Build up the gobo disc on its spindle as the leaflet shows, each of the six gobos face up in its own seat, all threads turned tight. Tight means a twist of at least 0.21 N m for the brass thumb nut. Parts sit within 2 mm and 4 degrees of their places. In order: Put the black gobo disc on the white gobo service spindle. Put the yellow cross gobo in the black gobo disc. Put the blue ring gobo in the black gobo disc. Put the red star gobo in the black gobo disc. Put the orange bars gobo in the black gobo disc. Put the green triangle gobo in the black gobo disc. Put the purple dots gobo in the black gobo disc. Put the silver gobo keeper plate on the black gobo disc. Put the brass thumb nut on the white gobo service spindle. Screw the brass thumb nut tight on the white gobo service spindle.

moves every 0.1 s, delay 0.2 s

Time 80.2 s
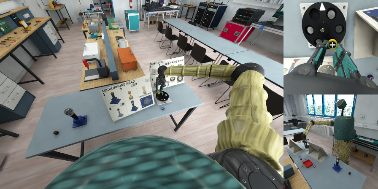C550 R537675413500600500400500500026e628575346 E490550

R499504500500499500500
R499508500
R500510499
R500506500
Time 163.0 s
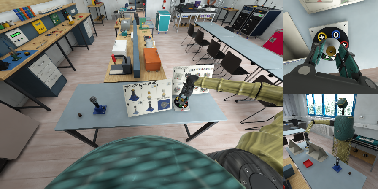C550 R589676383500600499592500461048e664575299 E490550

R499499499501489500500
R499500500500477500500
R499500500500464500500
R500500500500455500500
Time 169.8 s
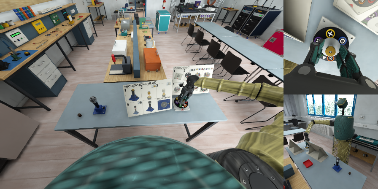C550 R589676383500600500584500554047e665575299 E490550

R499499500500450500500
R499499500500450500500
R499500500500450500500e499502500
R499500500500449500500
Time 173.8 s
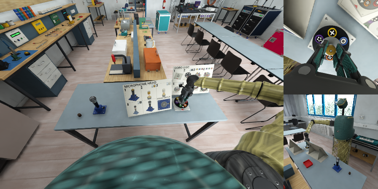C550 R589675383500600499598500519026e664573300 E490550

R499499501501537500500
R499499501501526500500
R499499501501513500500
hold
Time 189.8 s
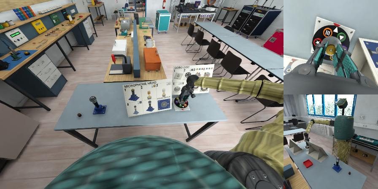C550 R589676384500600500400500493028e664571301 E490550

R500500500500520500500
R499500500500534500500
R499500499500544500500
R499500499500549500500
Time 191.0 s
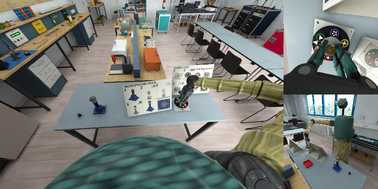C550 R590676383501600499527500596026e664571301 E490550

R497499502501551500500
R497499502501551500500
R497499502501550500500
R498499502501550500500
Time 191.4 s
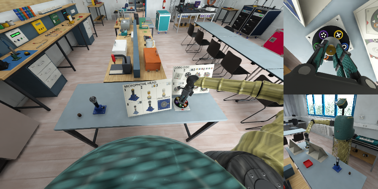C550 R589676383500600499581500559026e664572301 E490550

R498499502501550500500
R499499501501549500500e502504498
R499499501501541500500
R499499501501530500500
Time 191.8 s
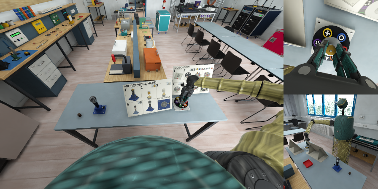C550 R589676383500600499599500488026e664572301 E490550

R499499501501516500500
hold
hold
R499499501501500500521
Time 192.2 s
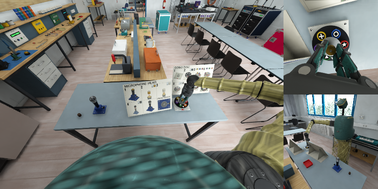C550 R589675382500600499592500461026e664572300 E490550

hold
hold
hold
R500499500500498500500
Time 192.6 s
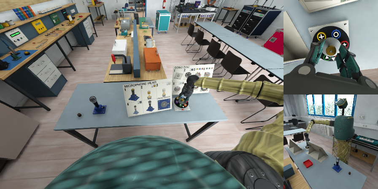C550 R589675383500600500592500460048e664572300 E490550

R500500500500488500500
R499500500500477500500
R499499500500465500500
R499499500500455499500
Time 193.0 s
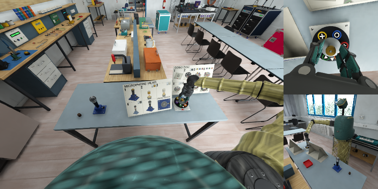C550 R589675383500600500599500484048e664572300 E490550

R499500500501450499500
R499500500500449500500
R500499500500449500500e501502499
R500499500500450500500
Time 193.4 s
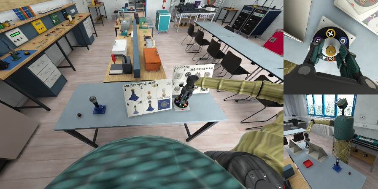C550 R589675383500600500583500555048e664571301 E490550

R500500499500449500500
R499499500500449500500
R499499500500449500500
R499500500500449500500
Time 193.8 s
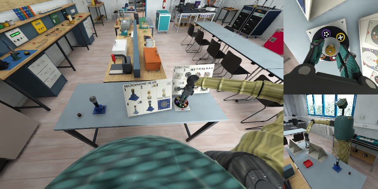C550 R589675383500600500531500595048e664571301 E490550

R499500500500450499500
R499499501500450499500
R499499500500450500500e501503500
R500500500500450500500
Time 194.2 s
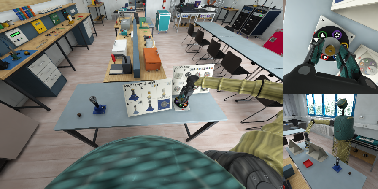C550 R589675383500600500448500585048e664570301 E490550

R500500500500450500500
R499499501500449500500
R499499500500452500500
R500500499500462500500
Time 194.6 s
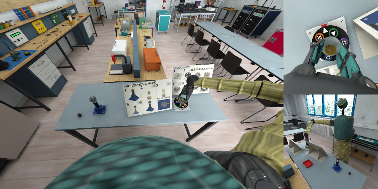C550 R589676384500600500404500527048e664571301 E490550

R500499499500473500500
R499499500500486499500
hold
R499499500500500500500
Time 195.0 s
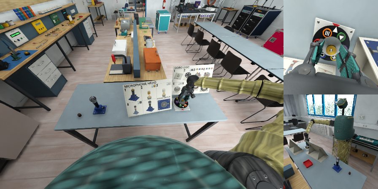C550 R589676383500600500400500493048e663570302 E490550

R500499500500501500460
R500499499500500500460
R499500499500500500460
R499500500500500500471
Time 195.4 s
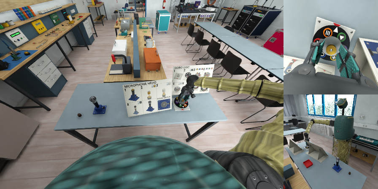C550 R589676383500600500400500493029e663570302 E490550

hold
hold
R500500500500504500500
R500500500501514500500e502504497
R500500500501526500500
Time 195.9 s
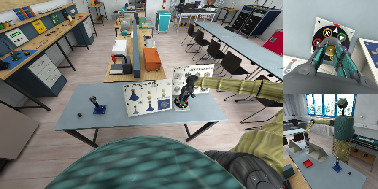C550 R589676383500600500400500494027e664570302 E490550

R500500500500538500500
R499500500500547501500
R499500500500550501500
R499500500500550500500
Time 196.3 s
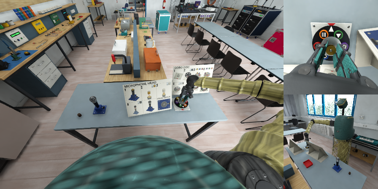C550 R590676383500600500408500538027e664571301 E490550

R498500501500551500500
R497500501501551500500e501504499
R497500501501551500500
R497500501501551501500
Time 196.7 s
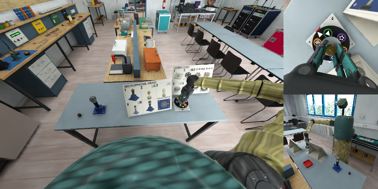C550 R590676383500600499459501591027e664571301 E490550

R497500501501550501500
R497500501501550501500
R497500502501551500500
R497500502501551500500
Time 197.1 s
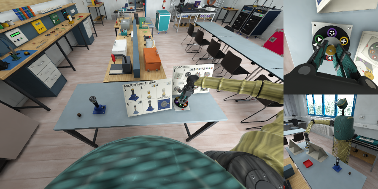C550 R590675383500600500542500591027e664571301 E490550

R497500502501551501500
R498500502501551501500e502503498
R498500502501550501500
R498500502501551500500
